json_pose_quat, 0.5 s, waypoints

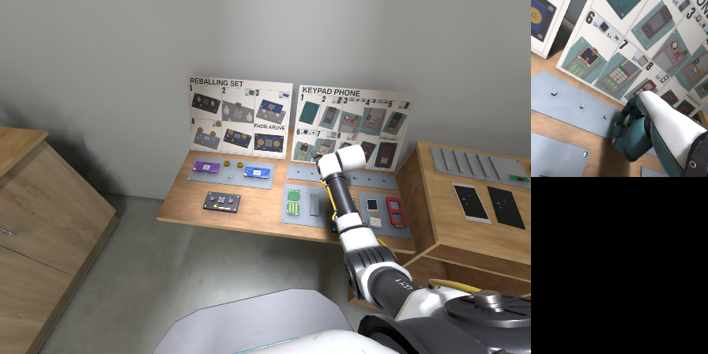R 555 -387 31, 0 0 -100, 89 -46 0, 0, tips 18 35 107, 19 55 108, 7 43 69, -10 41 61, -21 40 55. Base. Camera 67 -20 701, 61 -12 -78, -20 -98 0
{"arm": {"position": [0.555, -0.387, 0.031], "rotation": [0.001, 0.855, 0.518, 0.001], "gripper": 0.000, "thumb": [0.018, 0.035, 0.107], "index": [0.019, 0.055, 0.108], "middle": [0.007, 0.043, 0.069], "ring": [-0.010, 0.041, 0.061], "little": [-0.021, 0.040, 0.055]}, "base": [0.000, 0.000, 0.000]}

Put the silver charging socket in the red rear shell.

{"arm": {"position": [0.465, -0.379, 0.031], "rotation": [-0.001, 0.987, 0.162, 0.001], "thumb": [0.018, 0.037, 0.106], "index": [0.019, 0.052, 0.107], "ring": [-0.010, 0.041, 0.062], "little": [-0.021, 0.039, 0.057]}}
